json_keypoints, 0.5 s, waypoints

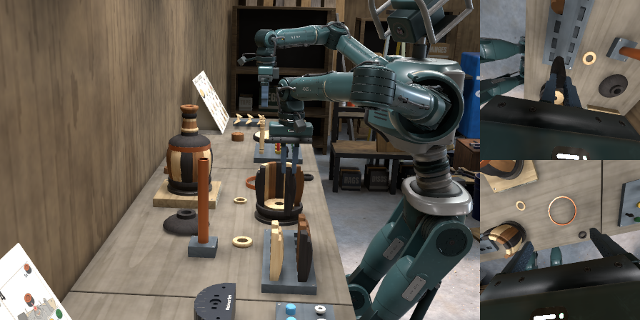R 468 -268 309, -1 0 -100, 0 -100 0, 110. L 386 221 215, 0 0 -100, 100 2 0, 16. Base. Camera 416 1632 634, 7 -96 -27, -100 -8 2
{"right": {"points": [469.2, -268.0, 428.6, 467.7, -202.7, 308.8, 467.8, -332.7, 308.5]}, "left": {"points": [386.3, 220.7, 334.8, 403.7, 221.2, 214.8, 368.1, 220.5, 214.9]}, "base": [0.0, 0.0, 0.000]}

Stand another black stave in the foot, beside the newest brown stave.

{"right": {"points": [468.8, -268.3, 428.8, 467.3, -203.0, 309.0, 467.4, -333.0, 308.6]}, "left": {"points": [347.9, 47.7, 336.7, 357.4, 47.4, 216.7, 337.4, 47.0, 216.8]}, "base": [-0.2, -0.2, 0.000]}
